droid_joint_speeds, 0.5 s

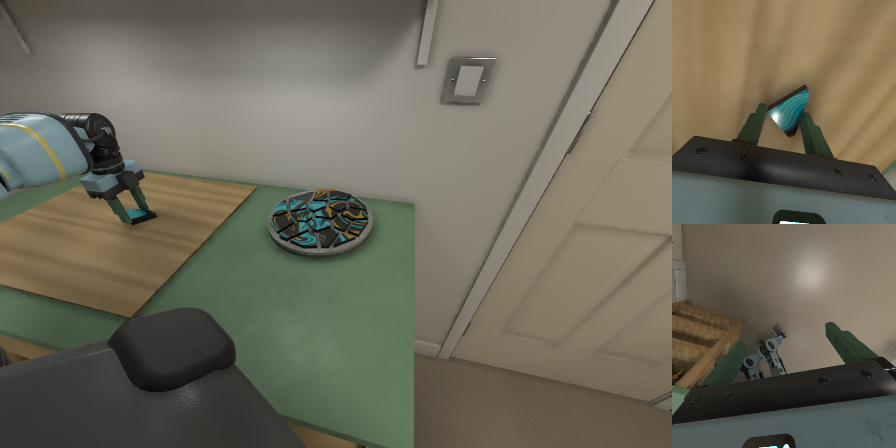R joints 72 115 -31 129 -67 87 -126, 307 -459 142, 0 0 -100, -50 -87 0, 110. L joints 108 96 -78 56 -87 89 81, 287 806 35, 0 0 -100, 86 51 0, 47. Torso joints 328. Base. Head 40 38. Camera 205 56 422, 60 51 -61, 64 -77 0

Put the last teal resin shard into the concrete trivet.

[0.00, 0.00, 0.00, 0.00, 0.00, 0.00, 0.00, 0.00, 0.03, -0.01, 0.11, 0.00, -0.08, 0.11, 0.02, 0.67, 0.000, 0.000, 0.000, 0.000, 0.00, 0.00]
